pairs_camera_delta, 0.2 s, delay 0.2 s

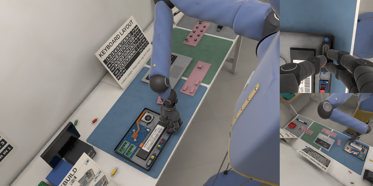R 170 182 1379, 14 63 76, 83 35 -44, 0, tips 0 -11 176, 15 10 178, -15 10 178. Base. Camera 1239, -14 -63 -77

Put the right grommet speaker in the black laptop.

position x=+1 y=+2 z=+2 thumb thumb_x=+0 thumb_y=+10 thumb_z=-4 index index_x=+0 index_y=-8 index_z=-3 middle middle_x=+0 middle_y=-9 middle_z=-4 | base forward=+0 left=+0 turn_left=+0.0
